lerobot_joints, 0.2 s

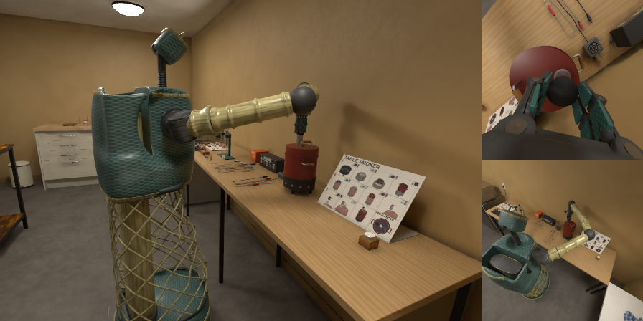R joints 110 45 82 92 -76 -96 -68, 794 -244 370, 1 0 -100, 91 41 1, 48. Torso joints 723. Base. Camera -346 -1285 545, 55 80 -24, 83 -56 3
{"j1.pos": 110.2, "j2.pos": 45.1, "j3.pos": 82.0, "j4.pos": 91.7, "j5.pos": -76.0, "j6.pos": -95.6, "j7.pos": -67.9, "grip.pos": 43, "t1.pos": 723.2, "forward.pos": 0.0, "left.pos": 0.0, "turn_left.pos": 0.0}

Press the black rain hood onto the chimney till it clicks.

{"j1.pos": 109.7, "j2.pos": 45.1, "j3.pos": 81.5, "j4.pos": 91.7, "j5.pos": -75.9, "j6.pos": -95.2, "j7.pos": -68.0, "grip.pos": 35, "t1.pos": 721.8, "forward.pos": 0.0, "left.pos": 0.0, "turn_left.pos": 0.0}
